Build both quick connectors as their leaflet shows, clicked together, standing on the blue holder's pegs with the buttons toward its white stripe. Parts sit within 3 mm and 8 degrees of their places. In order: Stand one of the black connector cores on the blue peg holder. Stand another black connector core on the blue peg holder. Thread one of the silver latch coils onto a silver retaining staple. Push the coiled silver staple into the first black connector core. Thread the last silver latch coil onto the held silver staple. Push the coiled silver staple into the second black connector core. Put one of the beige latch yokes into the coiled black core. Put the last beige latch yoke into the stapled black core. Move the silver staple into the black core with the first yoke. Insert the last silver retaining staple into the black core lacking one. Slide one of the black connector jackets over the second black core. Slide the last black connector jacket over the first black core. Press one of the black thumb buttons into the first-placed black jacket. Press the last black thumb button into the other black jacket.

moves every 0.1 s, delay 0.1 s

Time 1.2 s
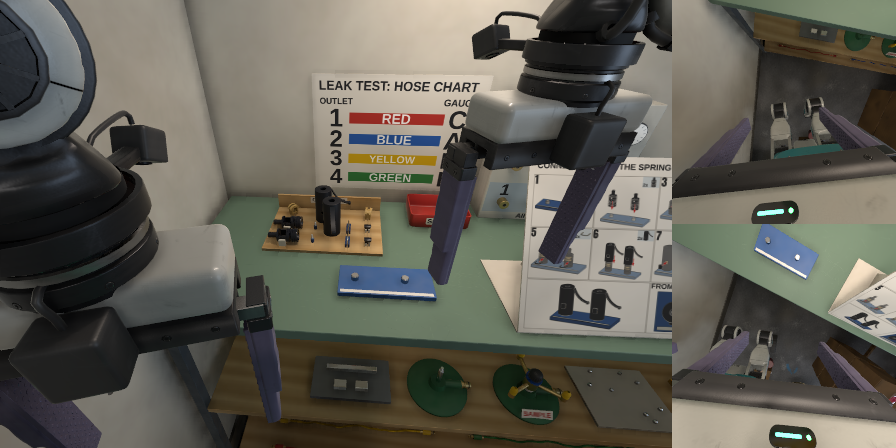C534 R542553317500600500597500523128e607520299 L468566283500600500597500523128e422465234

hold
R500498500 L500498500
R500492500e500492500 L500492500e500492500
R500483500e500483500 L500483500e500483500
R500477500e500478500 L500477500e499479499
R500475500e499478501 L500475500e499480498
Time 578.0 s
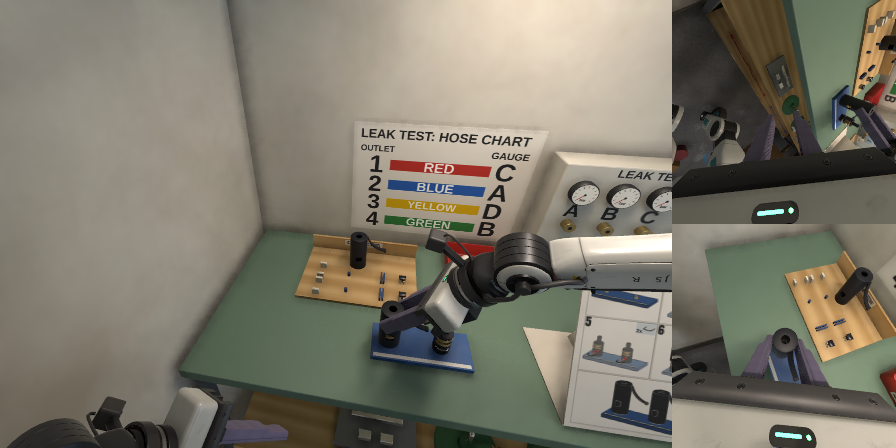C535 R526619346453581535560500580042e618536288 L479629296553578534532445577035e425617212

R501513499498500498500
hold
R502514499
hold
hold
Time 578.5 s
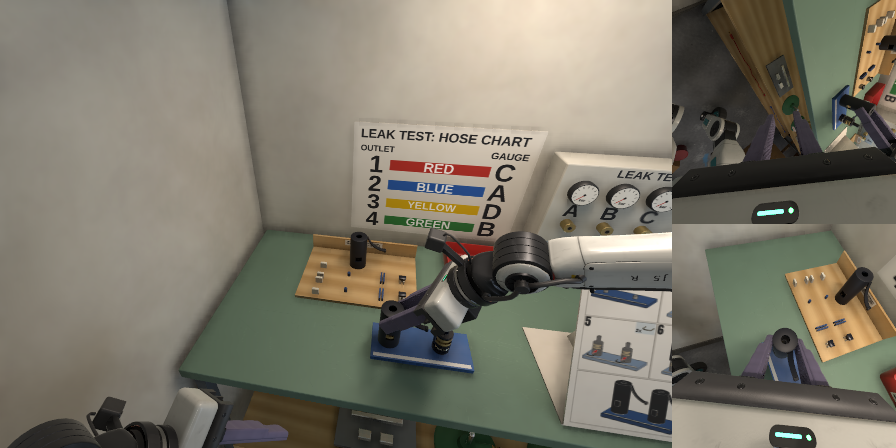C535 R526619346453581535560500580042e618536288 L479629296553578534532445577035e425617213

R501510499
R501507499499500499500
R501504499499500500500
R501500500
R500498500500500500500
R500497500
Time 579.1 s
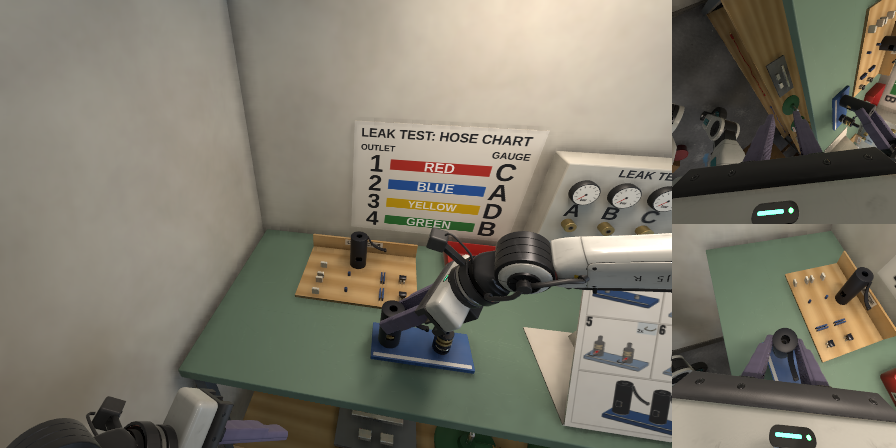C534 R525619345453581534559501581042e618535287 L478629295553578534532445577035e424616211

hold
R500499500
hold
hold
R500501500
R500502500
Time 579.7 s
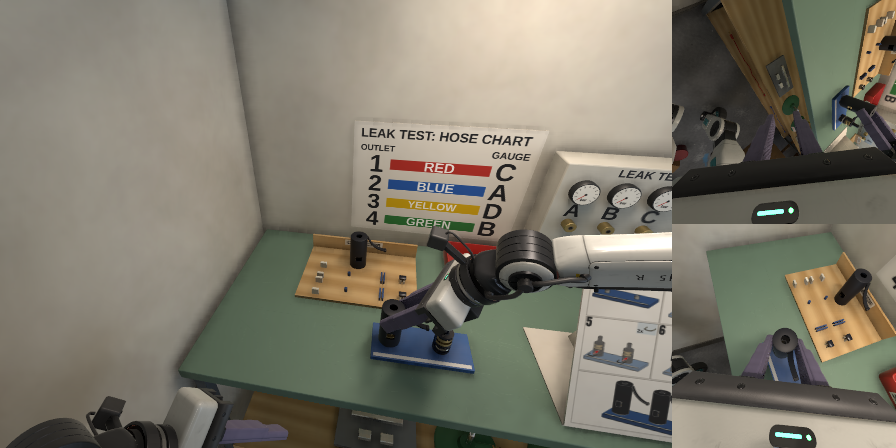C535 R526618345453581535560500580042e619536287 L479629296553578533532445577035e425617212

R500502500
R500502500500500500515
R500502500500500500513
Re499497501
hold
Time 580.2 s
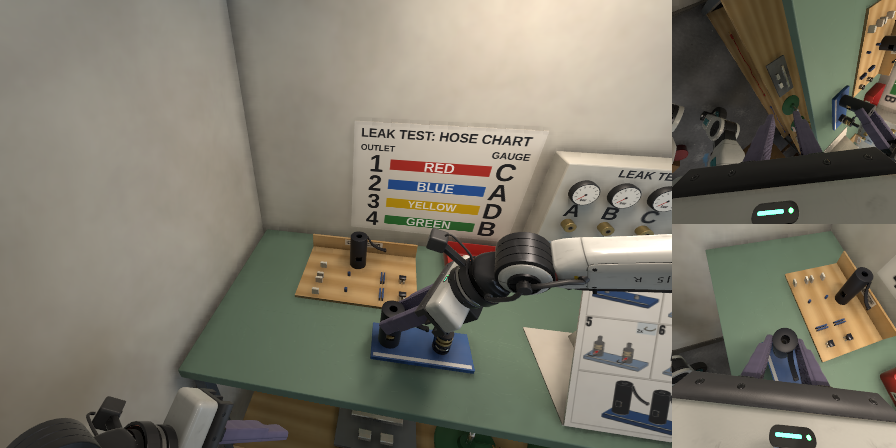C535 R527620345453581535560501580057e618536287 L479629296553578533532445577035e425617212

hold
hold
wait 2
R502490498
R504479496
R505474496
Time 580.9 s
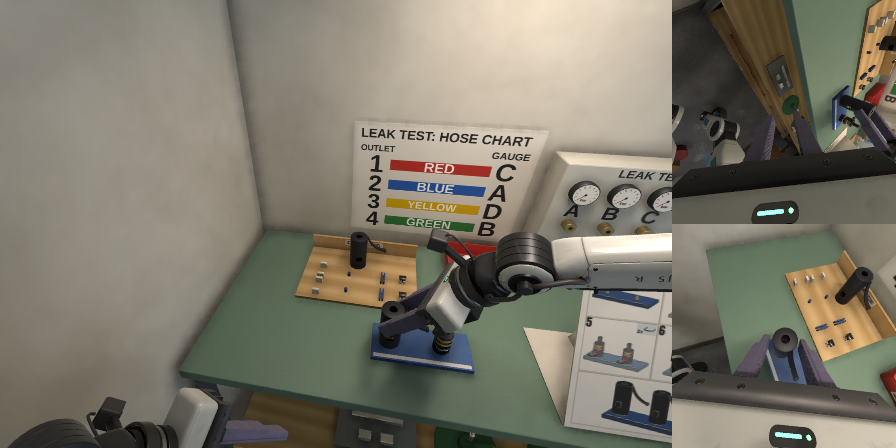C535 R526616344453581535559500580055e619534285 L478629295553578534532445577035e424616211

R504475497499501500500
R503481499497504501500
R501489500496507502500
R500495501494510504500
R500498503492512505500
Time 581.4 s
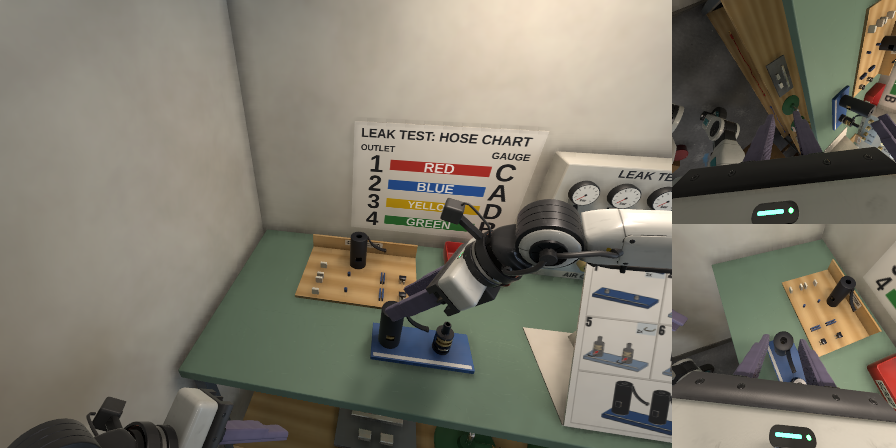C535 R529607344454582535564504576055e622533282 L479629296553578533532445577035e425617212

R500499504491514505500
R499499505491515505500
R499499507492516505500e494495506
R499500509491516506500
R499499510491515506500
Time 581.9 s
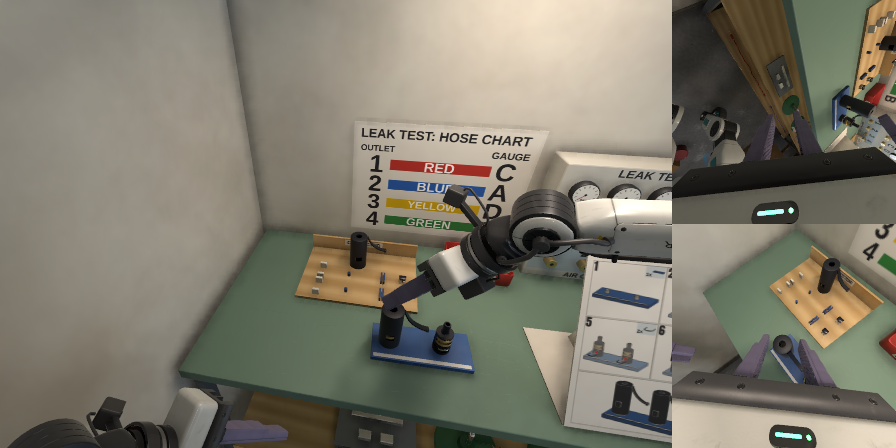C535 R528606347455583534582524551055e620532285 L479629296553578533532445577035e425617212

R498500510491515506500
R498500511491516506500
R498500513492516506500
R498500513492515506500
R498500514491515506500
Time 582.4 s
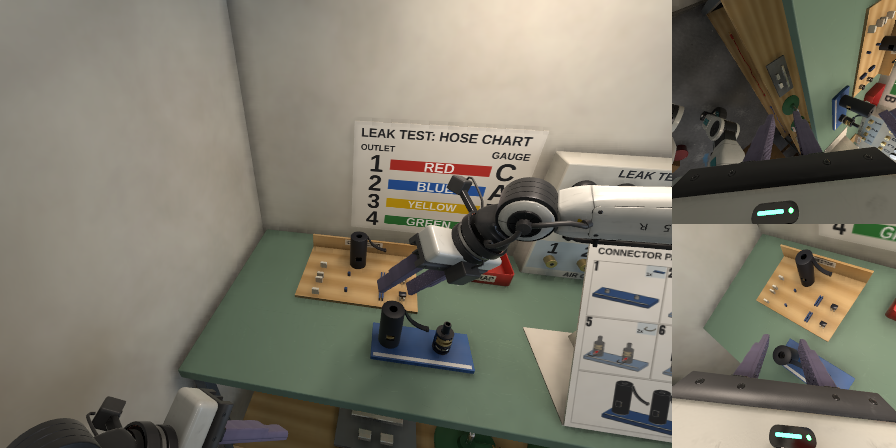C535 R528606352455583533589539523055e617531288 L479629296553578533532445577035e425617212

R497500514491515506500
R497499515492515506500
R497499515492515506500
R497500515491516506500e489495509
R497500516491516506500e490495508
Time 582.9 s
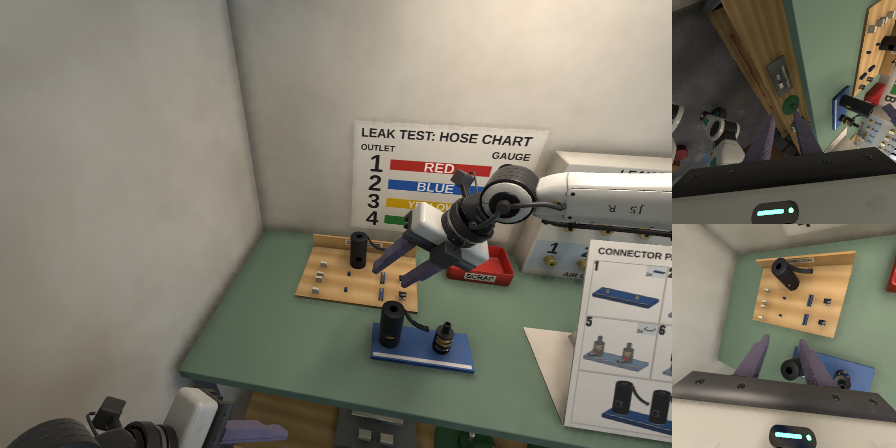C535 R525605360455583532585551486055e611530293 L478629295553578534532445577035e424616211

R497500516492515506500
R497500516492515506500
R497500516492515507500
R497500516491515507500
R497500516491515506500
